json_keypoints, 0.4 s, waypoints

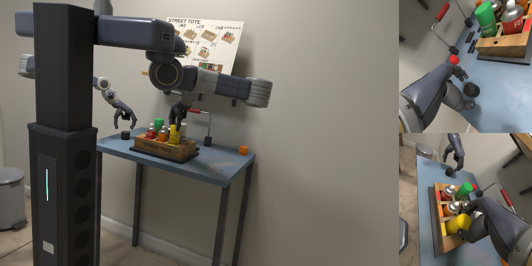R 412 -80 144, -1 2 -100, 64 77 1, 36, tips 15 19 124, 25 70 125, 8 71 125, -10 43 56, -22 42 51. L 470 247 71, 0 0 -100, -77 64 0, 60, tips 15 -9 124, 24 -84 125, 6 -84 125, -10 -40 66, -21 -39 59. Base. Camera -727 -706 460, 88 39 -25, 43 -90 11
{"right": {"points": [412.2, -81.9, 263.8, 393.6, -101.6, 143.6, 429.4, -58.3, 144.1], "thumb": [15.2, 19.4, 124.2], "index": [24.8, 70.1, 125.1], "middle": [8.1, 71.2, 125.1], "ring": [-10.0, 43.3, 56.0], "little": [-22.0, 41.9, 50.7]}, "left": {"points": [470.0, 247.3, 190.5, 438.9, 272.7, 70.6, 500.6, 221.7, 70.4], "thumb": [15.0, -9.1, 124.1], "index": [24.0, -83.9, 125.2], "middle": [6.0, -84.3, 125.1], "ring": [-9.7, -40.2, 66.0], "little": [-21.0, -38.6, 59.4]}, "base": [0.0, 0.0, 0.000]}

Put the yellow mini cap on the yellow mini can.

{"right": {"points": [411.6, -82.2, 236.0, 397.6, -96.5, 116.0, 423.4, -65.4, 116.0], "thumb": [21.3, 68.5, 102.2], "index": [20.9, 45.8, 117.1], "middle": [5.8, 47.3, 115.2], "ring": [-10.3, 42.7, 55.8], "little": [-21.4, 41.5, 51.0]}, "left": {"points": [469.3, 247.1, 190.7, 438.1, 272.6, 70.8, 499.9, 221.5, 70.6], "thumb": [15.0, -8.9, 124.1], "index": [23.9, -84.1, 125.2], "middle": [6.8, -84.6, 125.2], "ring": [-9.8, -40.0, 65.9], "little": [-20.7, -38.6, 59.4]}, "base": [0.1, 0.0, 0.000]}
